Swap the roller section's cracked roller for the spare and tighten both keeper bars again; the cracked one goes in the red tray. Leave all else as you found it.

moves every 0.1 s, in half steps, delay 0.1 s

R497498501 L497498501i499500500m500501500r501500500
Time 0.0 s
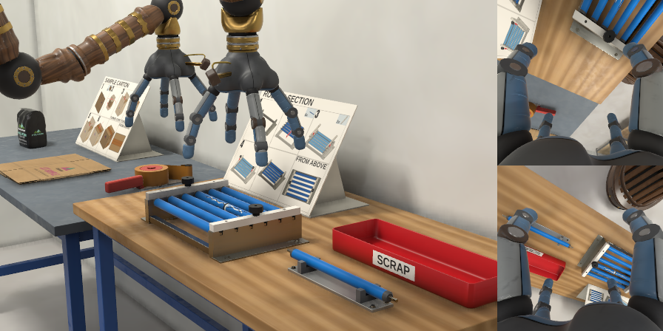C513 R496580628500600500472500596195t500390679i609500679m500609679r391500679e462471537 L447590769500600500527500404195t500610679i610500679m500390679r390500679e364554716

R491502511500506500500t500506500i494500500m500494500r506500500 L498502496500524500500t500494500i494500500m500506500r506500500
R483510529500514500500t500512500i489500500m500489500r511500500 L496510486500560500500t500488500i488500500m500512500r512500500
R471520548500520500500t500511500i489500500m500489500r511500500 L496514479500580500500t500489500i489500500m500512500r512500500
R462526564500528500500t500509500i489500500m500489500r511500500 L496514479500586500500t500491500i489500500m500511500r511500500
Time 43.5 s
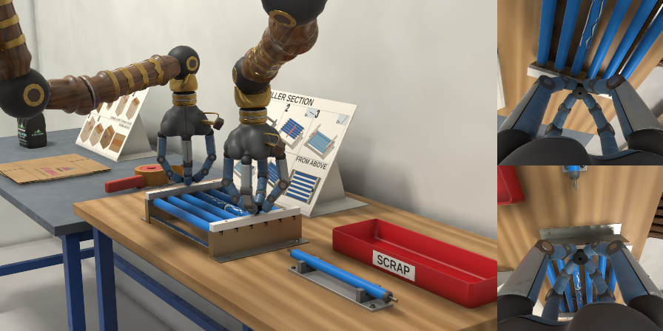C513 R500622673501600500402501520026t500477678i523500677m500523677r477501677e516507579 L458622739500600500520500402025t500522678i522500678m500477677r477499677e379558671

R499498499499408501500 L499496499499406499500
R499498499499408501500e509468527 L497494497500408500500
R500496497500406500500 L497494497500408500500
R499494496500406500500 L499494499500406500500
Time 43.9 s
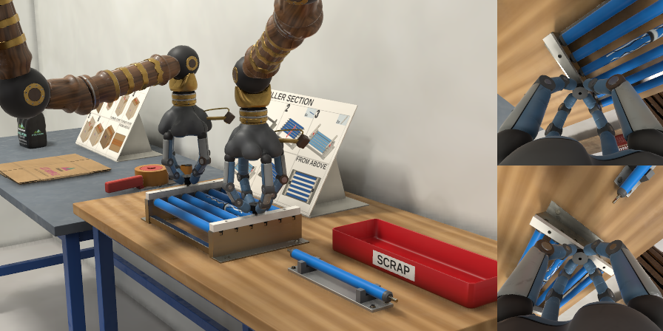C513 R500622673500600500413500450026t500477678i523500677m500523677r477500677e519499585 L458621739500600500580500440025t500522678i522499677m500477677r477499677e379558671

R499494499500408500500e508468523 L497496497500406500500
R499494499500408500500 L500496497500408500500i488499494m500509496
R499494499500406500500 L499496499500408500500
R499496499500418500500e502476520 L499496499500418500500
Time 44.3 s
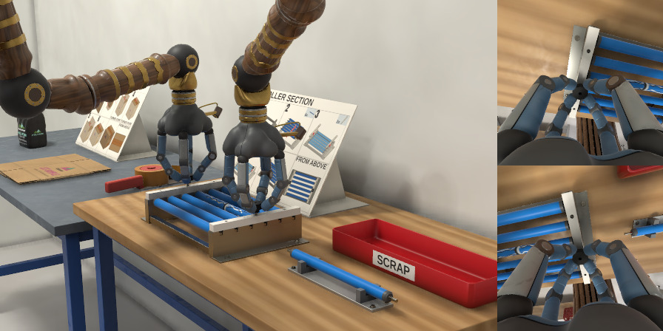C513 R500621673501600500468500405026t500477678i523500677m500523677r477500677e521492589 L458621739500600500600500508025t500522678i522499677m500477677r477499677e380558670

R497498497499456501500 L499496496500454500500
R499496499i489501495m498489495r512498495
R500498497501500501500i490501495r511498495
Rt500506497i493501497m498493497r507498497 L499498499
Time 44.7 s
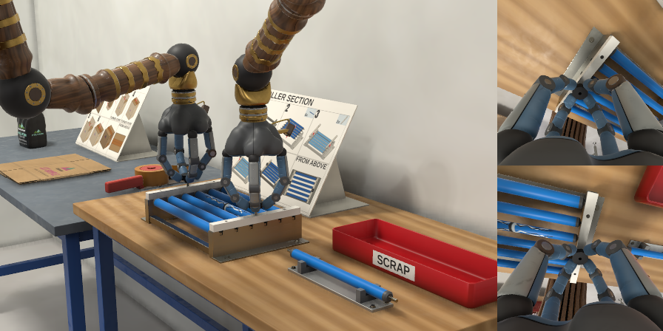C513 R500620673500600500497500400026t500477678i523500677m500523677r477500678e522488591 L458620739500600500593500536025t500522677i522499677m500477677r477499677e380558670

R499498496500500500500
R497498497
hold
L499500499
hold
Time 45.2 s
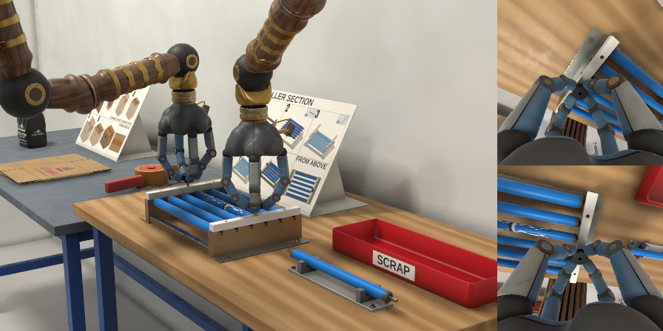C513 R500620673500600500497500400026t500477678i523501677m499523678r477500678e522488591 L458620739500600500593500536025t500522677i522499677m500477677r477499677e380558670

hold
R499476496500512500500 L497474500500516500500
R498456489500526500500 L494452505500536500500
R494454467500544500500t500507497m499491496r509499496 L484454521500556500500e506496521
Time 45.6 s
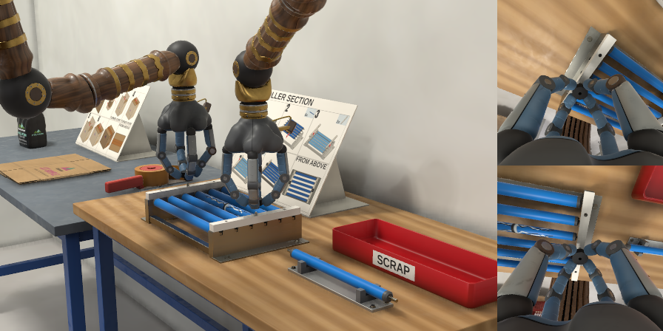C513 R500617673500600500490500400026t500477678i523501677m499523678r477500678e522487590 L458617740500600500596500527025t500522677i522499677m500477677r477499677e380558670

R490464440500562500500t500508496i490500496m499489495r511499495 L472468537500570500500
R488482423500572500500t500509495i489500495m499488494r513499494e518508423 L466482551500576500500
R486498415500574500500e511518418 L466496554500578500500
R484506410499574501500e504528411 L463506554501578501500
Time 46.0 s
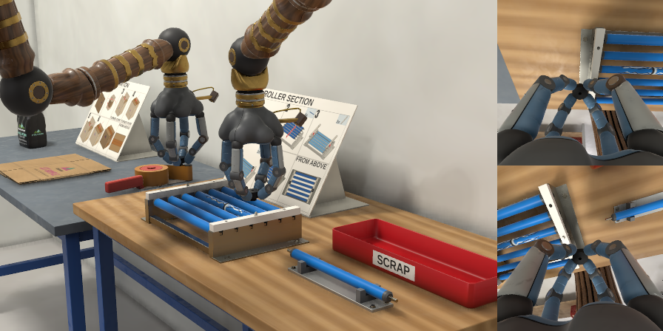C513 R498611659500600501445501416026t500477678i523501677m499523678r477500678e527486577 L452611749501600500597499474025t500522677i522499677m500477677r477499677e380557674

R486506412499574501500r512499494e499534405 L463508554501578501500
R486514412500576500500e489542403 L466518551500580500500
R487524413500578500500 L467532547500582500500
R487546430499578501500 L475548535503582500500
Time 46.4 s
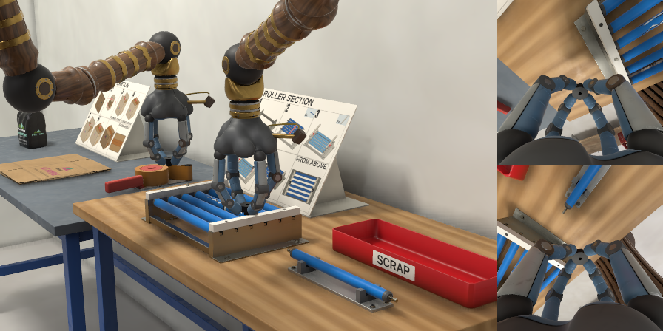C513 R495615637500600501405501468026t500477678i523501677m500523678r477500678e525496549 L444616762500600499557499418025t500522677i522499677m500477677r477499677e380556680

R490568454499578501500 L485560519501582499500
R496582476497576500500 L493568507501582499500
R499584493499572499500 L497570503501582499500
R497572500501558499500 L497564500503570500500
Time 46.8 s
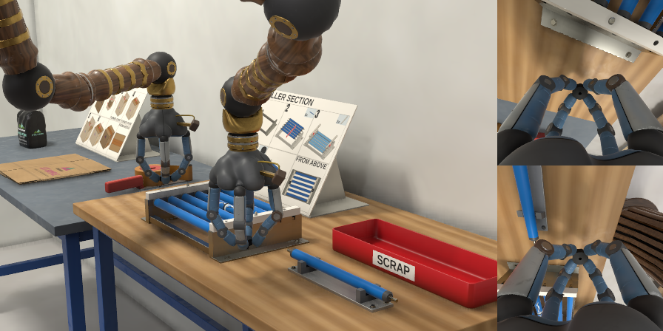C513 R494632631499600500404499526026t500477678i523501677m500523678r477500678e513515540 L442631765500600499497499400025t500522677i522499677m500477677r477499677e380555682

R497556500501538499500 L499554499501554499500
R499538499500520497500 L497540497501532499500
R499522499 L500524497501512499500
R499510499 L500512497
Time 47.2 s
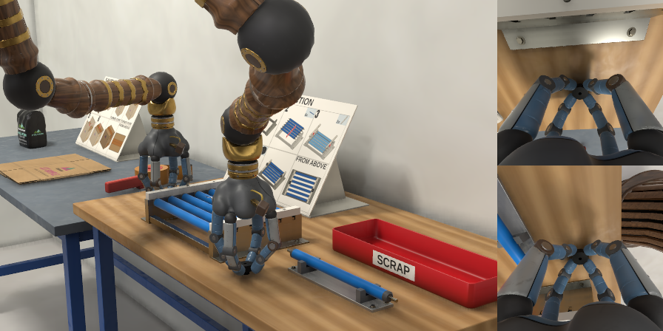C513 R494641631500600500410500544026t500477678i523501677m500523678r477500678e507522539 L442641765500600500471500404025t500522677i522499677m500477677r477499677e380555682

hold
R499500499500500500500
hold
Rt499508497i490500495m499489495r511499495 Li489499495m501508497r511501495
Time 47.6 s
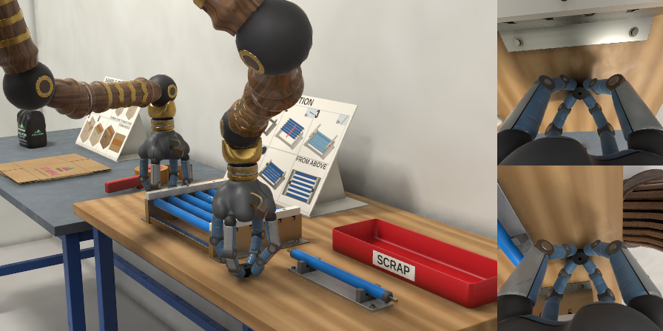C513 R494642631500600500410500544026t500477678i523500677m500523677r477500678e507522540 L442642765500600500471500404025t500522677i522499677m500477677r477499677e380555682

Rt500504499i495500498m500495498r505500498 Lt500496498i495500498m500504499r505501498
Rt500500499i501500500m500501500r499500500 Lt500501500i501500500m499500500r500501500
Rt500499499 Lm500499500r499501500
R499498499t500498499i502500500m500502500r498500500 L499498499t500502500i501500500m500498500r498500500
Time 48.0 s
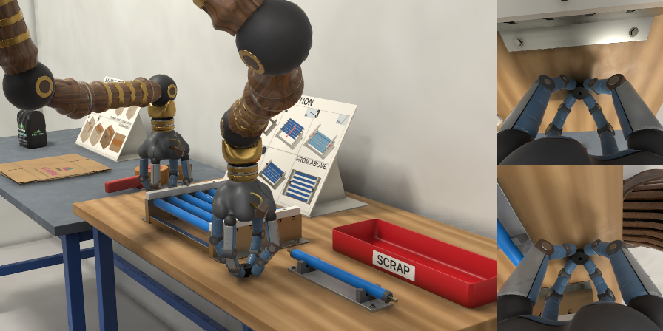C513 R494642631500600500410500544029t500476678i524500678m500524678r476500678e507522540 L442642765500600500471500404028t500524678i524499678m500476678r476499678e380555682

R499486499t500498500i502500500m500502500r498500500 L499486499t500502500i502500500m500498500r498500500
R499466499t500496500i504500500m500504500r496500500 L499470499t500504500i504500500m500496500r496500500
R499440499500514500500t500494500i506500500m500506500r494500500 L499448499500516500500t500507500i507500500m500494500r494501500
R499420499500536500500t500494501i506500501m500506501r494500501 L499430499500536500500t500506501i507500501r494501501
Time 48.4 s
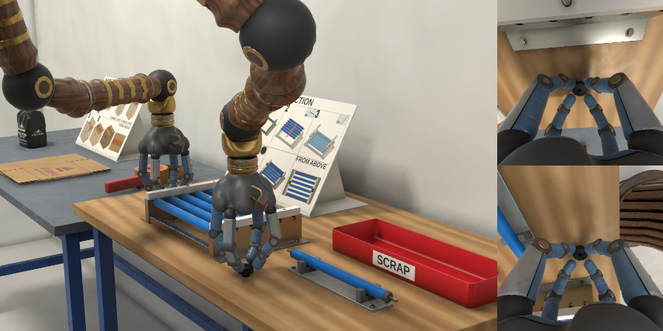C513 R494634631500600500412500548036t500471678i528500677m500528678r472500678e508520537 L442635765500600500466500406036t500528678i527499678m500472678r472499678e379556681

R498408504500552500500m500505501 L499416496500554500500t500504501m500496501
R498404516500558500500i503500501r497500501 L502410490499568501500t500502501
R500422544499562501500 L511420473499574501500i501501500
R503450577499564501500 L521436450499576501500m500499500r499500500
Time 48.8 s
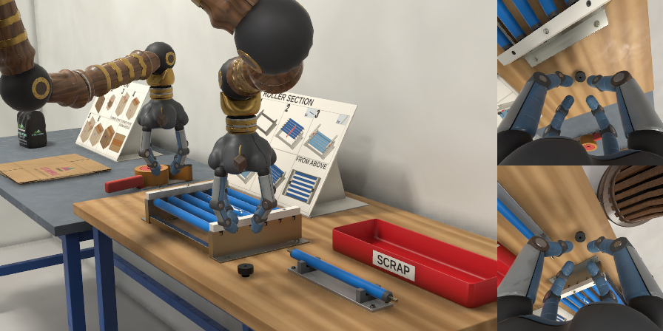C513 R494616634501600501436500577044t500468679i532500678m500532679r468500679e507521532 L443619763501600500431501427044t500532679i532499679m500468679r468500679e378556681

R504476595500562500500 L529462429500576503500
R504492603500562500500 L536484419499574501500i501500500
R503500605500564500500e471534604 L535504415499574501500
R501506600501564499500e473524602 L534518416500574500500
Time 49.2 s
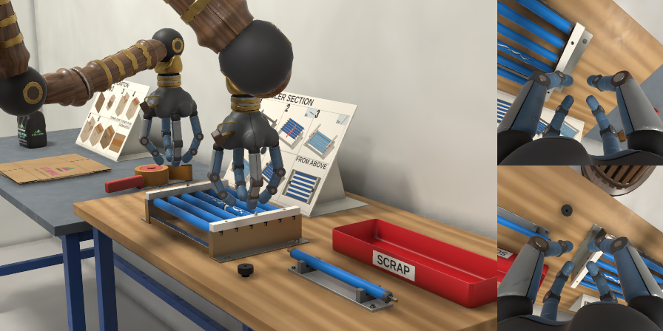C513 R496612655499600500479500598045t500468679i532500678m500532679r467500679e500530548 L450612748500600500403500477045t500532679i532500679m500468679r468500679e376557676

R499528578501556499500 L524536438500562500500
R499554548501548499500 L511552468499546501500
R499560523503532497500 L502550487497528500500
R498548507503512497500 L499536496499510499500
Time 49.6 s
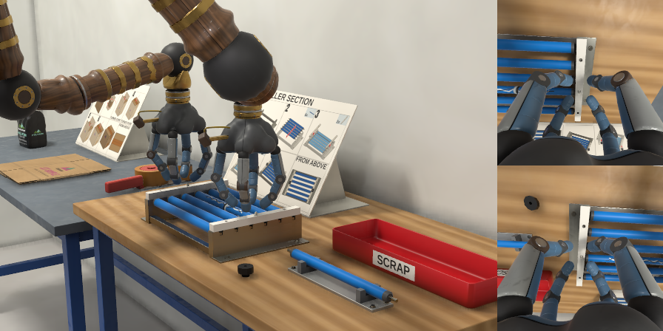C513 R496621670499600499521501598045t500468679i533500678m500532679r467500679e492536567 L454622737499600500402499521045t500532679i533500679m500468679r468500679e374559670

R499532499 L497526497
R497524497 L499520499
R497514497501500499500 L499512499
hold
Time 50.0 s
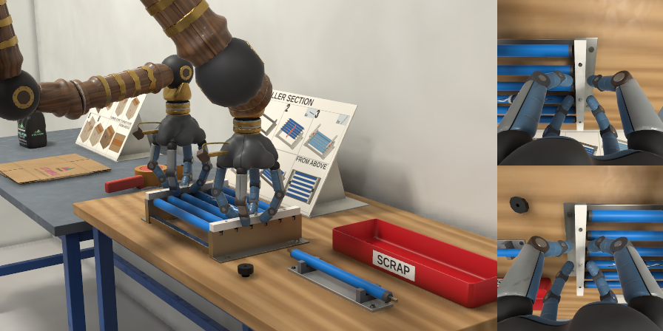C513 R496627670500600500521500598045t500468679i533500678m500532679r467500679e490538568 L454627737499600499402500522045t500532679i533500679m500468679r468500679e374559670

R499500499
hold
Rt500501500m500499500r501500500 Lt500499500i499500500m500501500r501500500
Rt500507500i494500500m500494500r507500500 Lt500493500i494500500m500506500r507500500
Rt500512500i489500500m500489500r512500500 Lt500488500i488500500m500512500r512500500
Rt500511500i489500500m500489500r511500500 Li488500500m500512500r511500500
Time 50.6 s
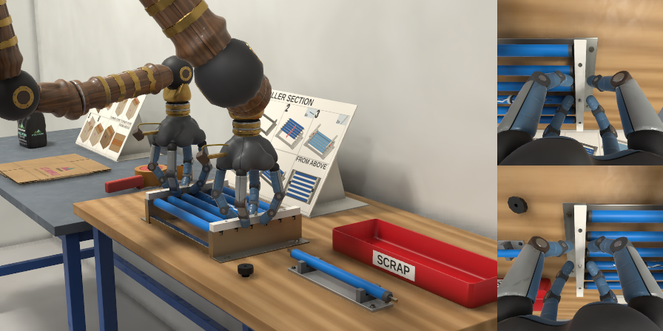C513 R496627671500600500522500598042t500469679i532500679m500531679r469500679e490538568 L454627737500600500402500522042t500530679i532500679m500469679r469500679e374559670

Rt500505500i495500500m500495500r506500499 Lt500497498i495500498m500505498r505500498
Rt500502498i498499498m500497498r503500498 Lt500496496i493500495m499507495r507500495
Rt500505496i493499495m499492495r508500495 Lt500492494i489501492m499511492r511500492
Rt500509495i488499493m499487493r513500493 Lt500492496r510499494
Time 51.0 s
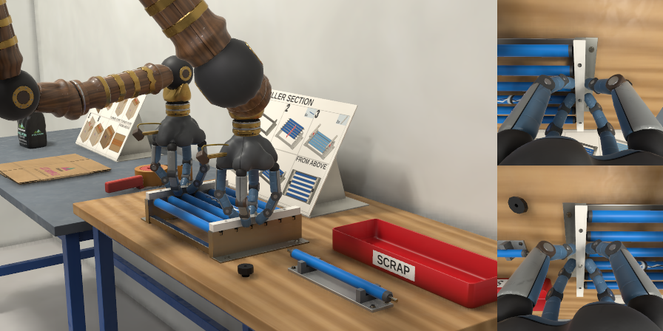C513 R496627670500600500522500598028t500477680i525501680m500525680r476500680e490538568 L454627737500600500402500522028t500524678i524500678m501476679r476500678e374559670

Rt500510495i487499493m499487493r513501493 Lt500493497i491502496
Rt500509496i488499495 Lm498508496r508497496
Ri489498495r510503495 Li492503496
Ri489497495m498488494
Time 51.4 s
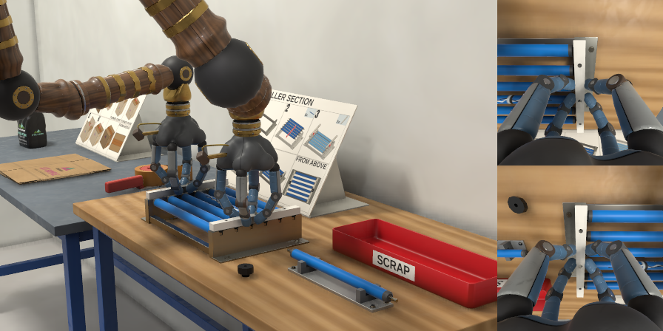C513 R496627670500600500521500598025t500478678i523501677m501523678r479499678e490538568 L454627737500600500402500522025t500523678i523499677m501477677r478501677e374559670

hold
hold
R499490499 L499494499
R499478499 L499488499i491504496m497508496r507497497
R500472497i489496495m497488495r509504496 L499484499
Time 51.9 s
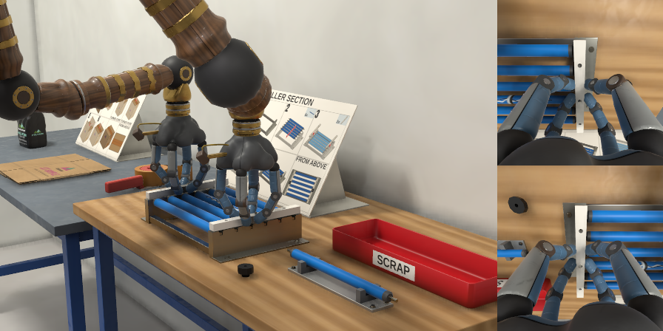C513 R496627670500600500521500598025t500478678i523501678m501523678r479499678e490538568 L454627737500600500402500522026t500522678i523499677m501477677r478501677e374559670

R500470497e514490500 L499484499
R499458496e517488498 L499484496i492505495r508496496
R499444493500498500500e517486495 L499484496
R507442469500484500500i489495495m497488494r510505495e523484472 L499484499
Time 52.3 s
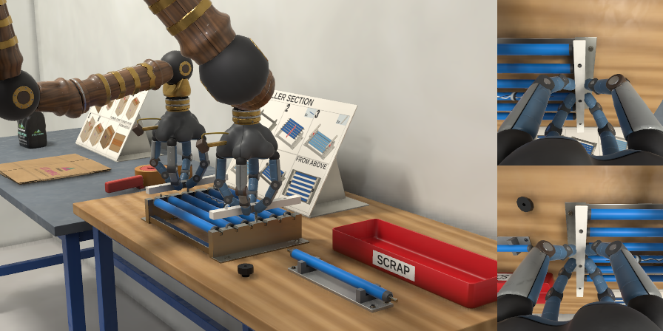C513 R496618670500600500521500598025t500478678i523501678m501523678r479499678e493536566 L454624737500600500402500522026t500523678i523499677m501477677r478501677e374559670

R513450438500466500500e531480443 L499482499t500493496i492506496m497508496
R521470414500456500500 L499476499
R524492400499452501500 L500472497
R526502396499452501500 L497466500
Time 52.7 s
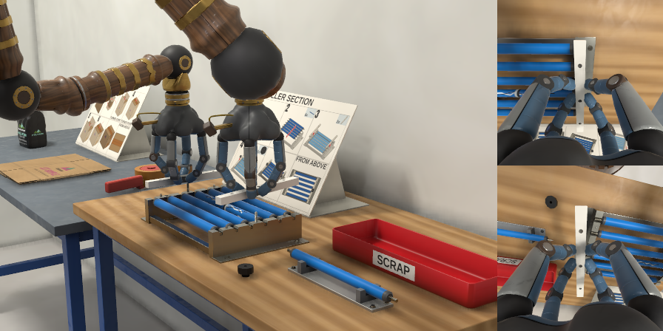C513 R500609656501600501495499600025t500478678i523501678m501523678r479499678e499532548 L454619737500600500402500522026t500522677i523499677m501477677r478501677e374559670

R526504396499452501500i489494494m496488493r510506495 L493462507
R524506395497452500500e528454413 L485464519
R524506397497452500500 L478470529
R524504397497452503500 L475480537i492507496m496508496r508495496
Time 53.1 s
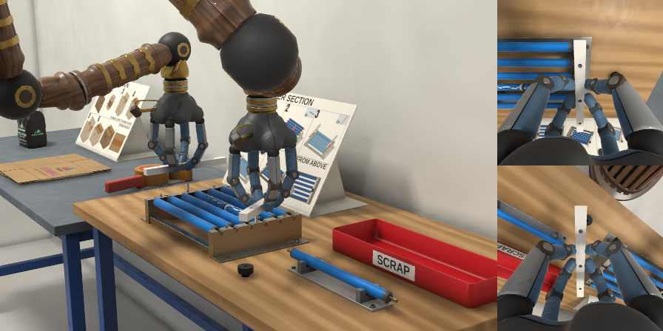C513 R505610636501600501463499593025t500478678i523501678m501523678r479499678e502526532 L453613739500600500402500522026t500522677i523499677m501477677r478501677e375558672

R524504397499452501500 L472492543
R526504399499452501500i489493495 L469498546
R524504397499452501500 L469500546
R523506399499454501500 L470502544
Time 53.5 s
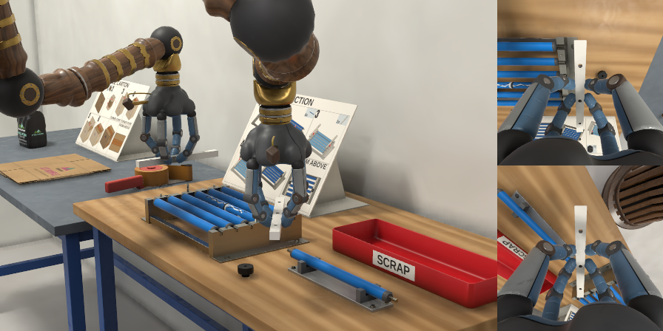C513 R511612614500600501432500573025t500478678i523501678m501523678r479499678e506513513 L447610748500600500402500522026t500523677i523500677m501477677r478501677e375558675

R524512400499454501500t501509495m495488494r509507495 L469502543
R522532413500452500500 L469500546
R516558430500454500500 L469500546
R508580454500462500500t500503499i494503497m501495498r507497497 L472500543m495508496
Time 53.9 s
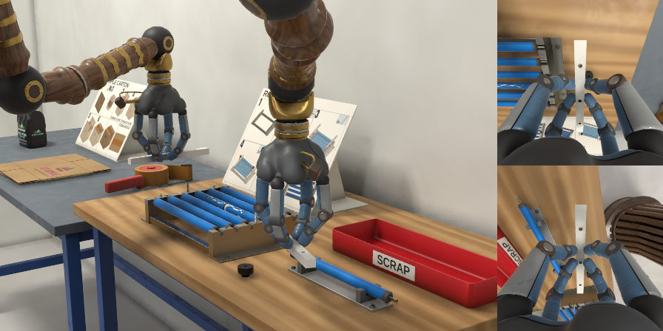C513 R517618590500600501408500539009t500486674i515495674m498515674r485504675e507499498 L440611759500600499402500522026t500523677i523500677m501477677r478501677e376557680

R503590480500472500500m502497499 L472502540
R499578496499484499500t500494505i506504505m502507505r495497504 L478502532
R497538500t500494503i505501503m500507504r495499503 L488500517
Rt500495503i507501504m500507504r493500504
